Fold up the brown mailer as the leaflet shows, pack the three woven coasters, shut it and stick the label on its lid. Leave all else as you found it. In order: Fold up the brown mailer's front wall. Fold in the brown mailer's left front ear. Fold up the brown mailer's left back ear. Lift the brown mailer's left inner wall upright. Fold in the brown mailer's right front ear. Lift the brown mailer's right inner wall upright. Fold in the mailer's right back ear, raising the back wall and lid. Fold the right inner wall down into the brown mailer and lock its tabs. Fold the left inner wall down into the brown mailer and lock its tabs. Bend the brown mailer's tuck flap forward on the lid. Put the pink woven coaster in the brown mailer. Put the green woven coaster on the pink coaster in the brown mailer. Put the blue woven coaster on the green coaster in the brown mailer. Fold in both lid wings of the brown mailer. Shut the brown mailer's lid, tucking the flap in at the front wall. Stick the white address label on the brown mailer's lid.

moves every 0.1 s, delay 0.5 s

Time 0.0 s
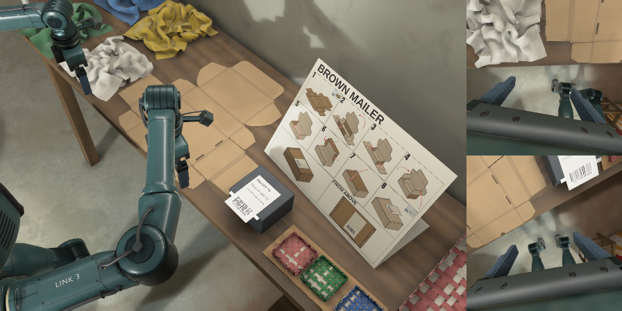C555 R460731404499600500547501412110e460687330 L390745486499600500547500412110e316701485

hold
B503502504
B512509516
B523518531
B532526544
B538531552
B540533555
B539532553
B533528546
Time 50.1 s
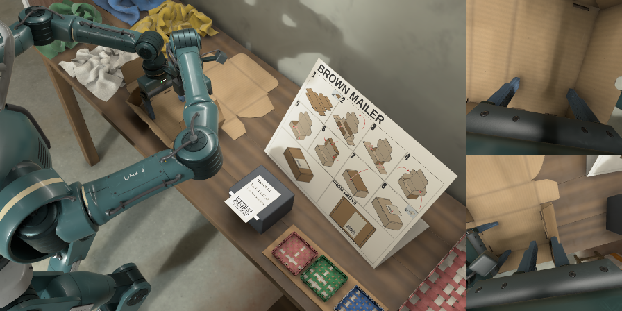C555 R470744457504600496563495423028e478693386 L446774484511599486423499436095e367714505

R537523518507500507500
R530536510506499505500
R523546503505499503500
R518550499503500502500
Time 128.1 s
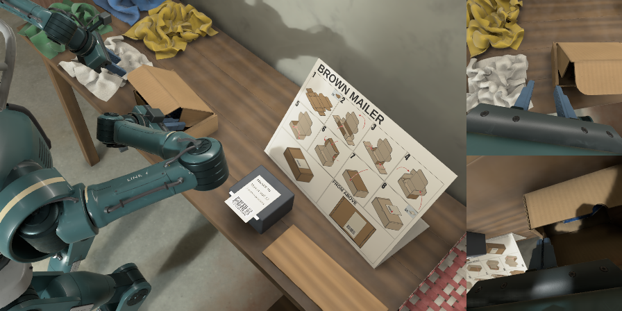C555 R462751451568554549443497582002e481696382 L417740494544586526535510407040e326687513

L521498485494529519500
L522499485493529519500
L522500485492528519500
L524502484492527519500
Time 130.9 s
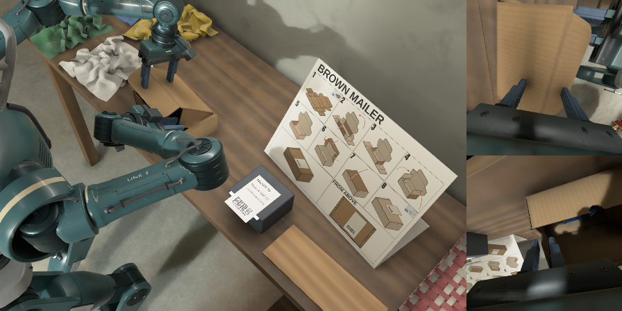C555 R458750449565559548443496582020e481696382 L444740477476595482424469443069e382687493

R544494525497497517516
R540498531497496517500
R536502535495496517500
R530507537493496517500
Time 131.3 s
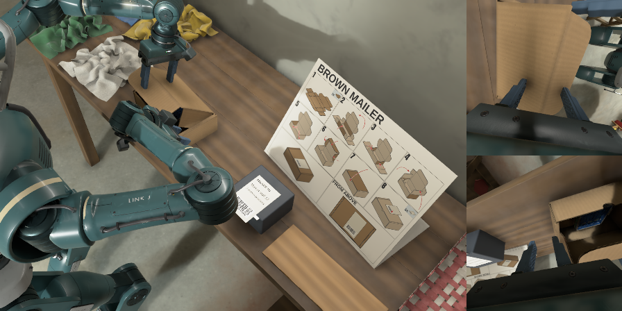C555 R465748438543582537442494581037e485692362 L443740477476595482424469443069e382687493

R524510537492496516500
R515513538493496515540
R503515542494497513540
R487518543495497510535
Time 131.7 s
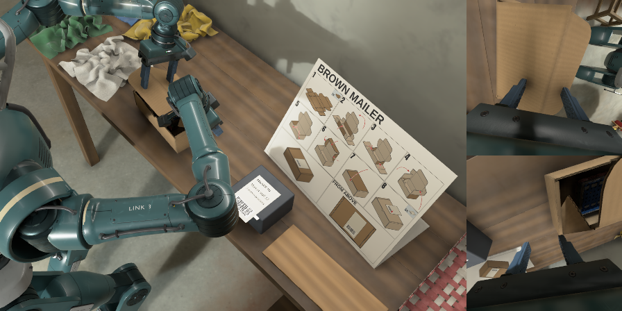C555 R483746449518592534441483579056e485694356 L443740477476595482424469443069e382687493

R472519542497498506500
R464522536499499503500
R463526527
R469525515501500501500 L500502500501500498496
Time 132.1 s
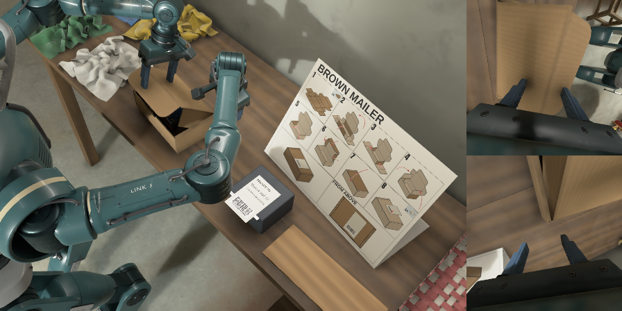C555 R492750465494597525441476577069e483698375 L443740477476595482424469443069e382687493

R478513503 L501503500504500494500
R488504496 L501505501508500490495
L501506501510500487500
R499500499 L501507501511500486493
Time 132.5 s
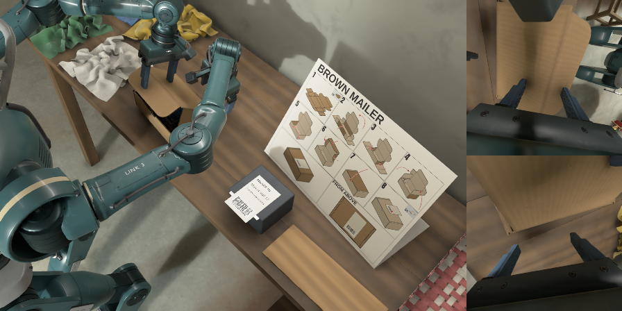C555 R481759482484596521442473577099e474703396 L443740477476595482424469443069e382687493

L502507502511500486500
L502506502510500486492e484491508
L503506503510500486500e486490506
L503505502508500489500
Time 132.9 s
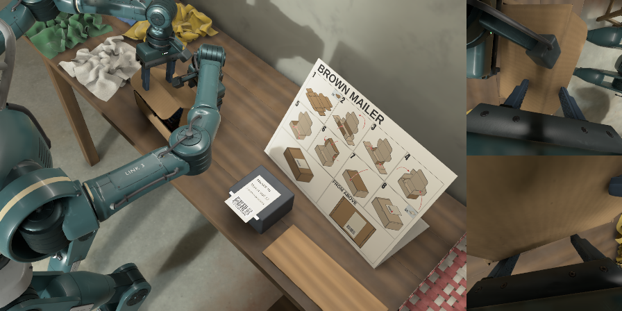C555 R473764483484596522442472577099e473706397 L444741477485598489422482441061e379686496

L502503502505500494500
hold
hold
L505504503505500494493
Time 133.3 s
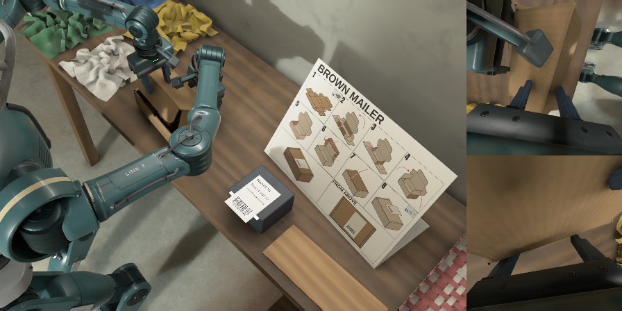C555 R473764483484596522442472577099e473706397 L444744478506600504420507440048e371683500

L507508505509500487494
L504511503511500485500
L499514500510500487500
L496514497508500490500
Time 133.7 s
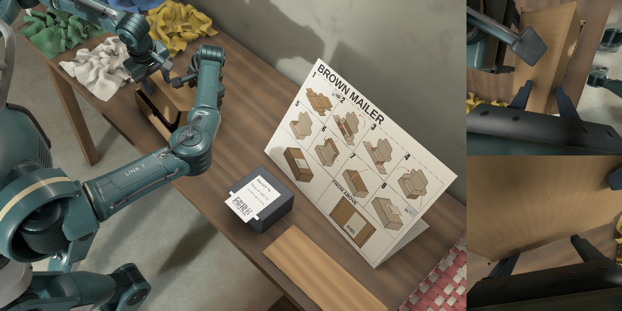C555 R473764483484596522442472577099e473706397 L444744478513599510421517441048e369681501

L495515497505500492504
L495515497503500496500
L496513498501500500509
L495510498495500509500
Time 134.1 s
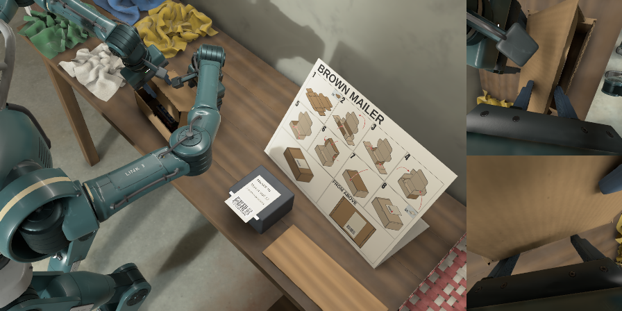C555 R473764483484596522442472577099e473706397 L446747478529593522425536444042e366681503

L495505498489500515500
L496504498491499512500
L498503499496499506497
L499503499499500502500
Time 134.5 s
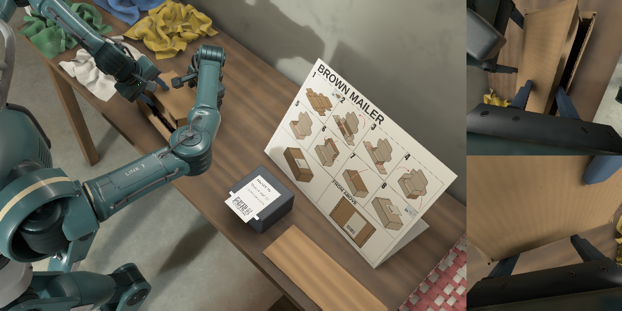C555 R473764483484596522442472577099e473706397 L443752477538588528429547447052e365682504

Le501498499
hold
hold
R500500500
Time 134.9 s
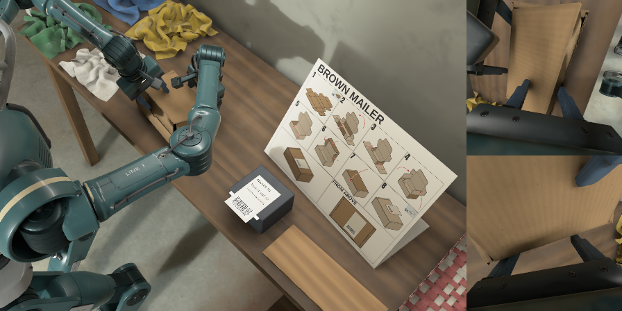C555 R472764483484596522442472577099e473706397 L442754476526595519424532443056e366683504

hold
hold
L498503499497500505506
L496505498494501509508
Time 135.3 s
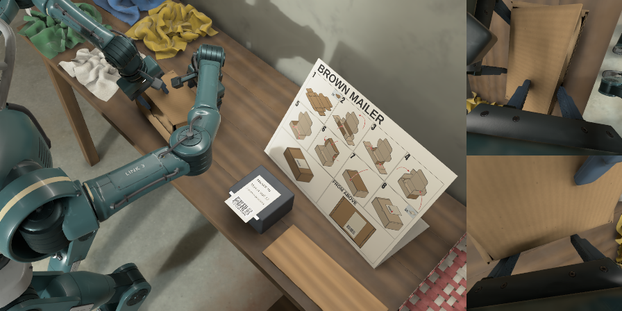C555 R472764483484596522442472577099e473706397 L442754476525595519424531443055e366683504

L496508498491501512500
L496510498490500514500
L497510499490500514500
R502499501 L498510499491500512500
R509497507 L499510500495500508500
R516491511500500499470 L499510500
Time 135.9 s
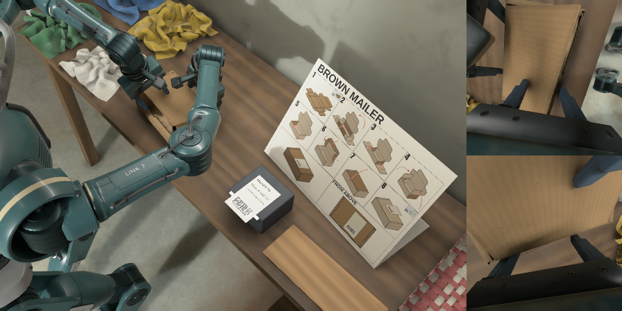C555 R472764483484596522442472577099e473706397 L441755475518597513422523442063e367683503

R516474506500500498500
R513457497499500497500 L499504500
R512453485499495494500 L499491500e499494499
R510458474500489490464 L499476502e498487498
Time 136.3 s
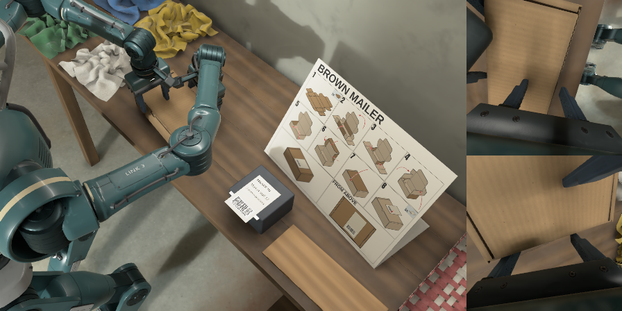C555 R473763483484596522442472577099e473706397 L440758475502600500419501441063e371688502

R507471462500481486500e521475460 L501463507498500500500e492483500
R505482453500474483500 L502461514497500499460
R504489450500471482500 L503471527495500497460
R504491450500471483500 L504483539494500496460
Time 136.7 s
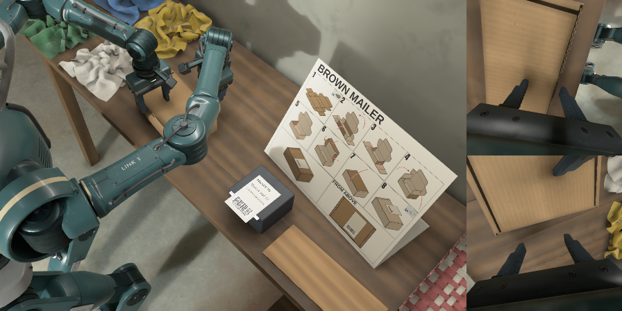C555 R479750484487597522440475576072e471701400 L440758475501600501419501441063e372689502

R504490450500470483500 L504490545493500496460
R504490450500470482500 L505491545494500495466
R504490450500471482500 L505491545494500495500
R503490454499473483500 L504491542494500495500e497504503
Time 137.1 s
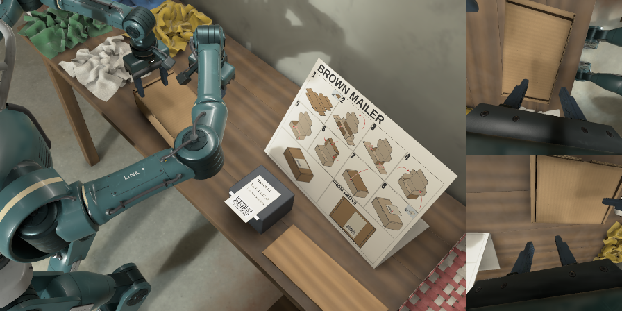C555 R482739467502598521416490554040e479691385 L441744479502600498419500441057e369683502

R502494471499482489500 L502495527496500497500
hold
hold
hold
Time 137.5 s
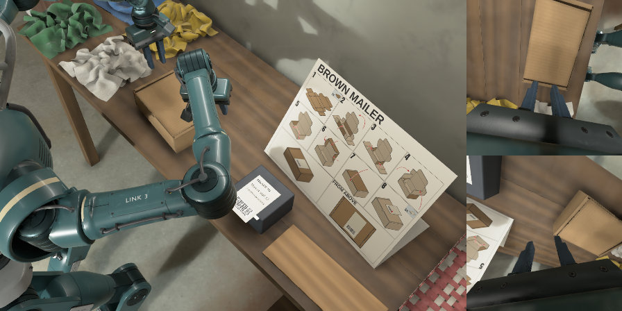C555 R484735446518595526402515514040e484688361 L442739497508599488419500441021e363686506

R500500500
hold
R500500500 L501500500
R500500499
